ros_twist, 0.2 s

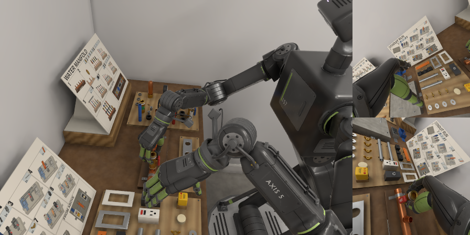R 561 12 907, -3 3 -100, 74 67 -1, 15, tips 15 33 124, 25 63 125, 5 63 125, -10 43 56, -22 42 51. L 520 299 1112, 0 0 -100, -100 0 0, 96, tips 15 12 123, 21 -106 124, 4 -106 125, -13 -107 122, -28 -104 102. Base. Camera 584 650 1635, -11 -76 -64, -99 8 8

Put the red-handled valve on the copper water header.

right_twist: {linear: {x: 0.000, y: 0.000, z: 0.000}, angular: {x: 0.00, y: 0.00, z: 0.00}}
right_gripper: {position: 0.000}
right_thumb: {thumb_x: 0.000, thumb_y: 0.000, thumb_z: 0.000}
right_index: {index_x: -0.001, index_y: -0.005, index_z: -0.001}
right_middle: {middle_x: 0.000, middle_y: -0.003, middle_z: -0.005}
right_ring: {ring_x: 0.000, ring_y: 0.000, ring_z: 0.000}
right_little: {little_x: 0.000, little_y: 0.000, little_z: 0.000}
left_twist: {linear: {x: -0.002, y: -0.001, z: 0.002}, angular: {x: 0.00, y: 0.00, z: 0.00}}
left_gripper: {position: 0.096}
left_thumb: {thumb_x: 0.000, thumb_y: 0.000, thumb_z: 0.000}
left_index: {index_x: 0.000, index_y: 0.000, index_z: 0.000}
left_middle: {middle_x: 0.000, middle_y: 0.000, middle_z: 0.000}
left_ring: {ring_x: 0.000, ring_y: 0.000, ring_z: 0.000}
left_little: {little_x: 0.000, little_y: 0.000, little_z: 0.000}
cmd_vel: {linear: {x: 0.000, y: 0.000}, angular: {z: 0.00}}
